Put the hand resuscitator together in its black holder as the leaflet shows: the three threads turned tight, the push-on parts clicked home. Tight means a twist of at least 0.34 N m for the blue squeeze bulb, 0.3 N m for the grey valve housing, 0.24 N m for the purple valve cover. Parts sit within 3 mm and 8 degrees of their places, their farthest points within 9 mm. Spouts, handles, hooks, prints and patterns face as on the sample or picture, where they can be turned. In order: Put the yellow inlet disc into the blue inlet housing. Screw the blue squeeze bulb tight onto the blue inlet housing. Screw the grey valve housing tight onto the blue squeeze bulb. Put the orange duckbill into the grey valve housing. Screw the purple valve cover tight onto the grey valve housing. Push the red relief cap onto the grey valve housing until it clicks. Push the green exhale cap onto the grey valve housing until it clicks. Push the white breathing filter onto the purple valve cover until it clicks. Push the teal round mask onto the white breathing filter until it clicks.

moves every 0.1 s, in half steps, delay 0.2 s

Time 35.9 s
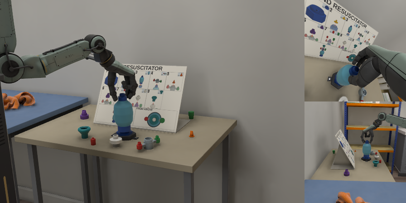C515 R465595645500600500569500573044t519524648i530587650m508588650r487548580e376549572

R501500498500444500500
R500500500500442500500
R502500501500436500500
R503500499499432502500
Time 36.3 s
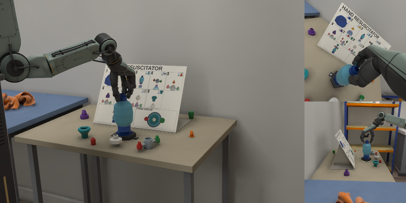C515 R465595645501600500530500595044t519524648i530587650m508588650r487548580e383549576

R501500498499426502500
R501500498499420502500
R503500499499414502500
R502500501499408502500
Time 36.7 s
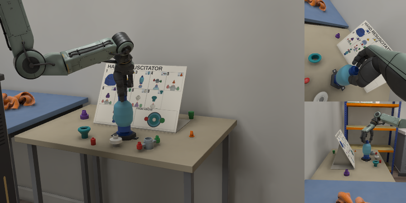C515 R465595644501600500481500598044t519524648i530587650m508588650r487548580e398547581

R502500501497412501500t500502500i500497500m500498500
R499500502497430501500t500506500i500494500m500494500
R499500502499452502500t500509500i500491500m500491500
R498498499499476502500t500511500i500489500m500489500
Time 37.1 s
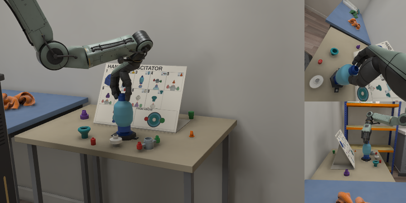C515 R466595644501600501426500568039t519527648i530585650m508585650r487548580e414541590

Rt500502500i500495500m500495500
R500500500t500502499i500498499m500500499
Rt501512497i499495498m500497498r500500498
R500500500498510499500t502521495i499491497m500493497r500500496
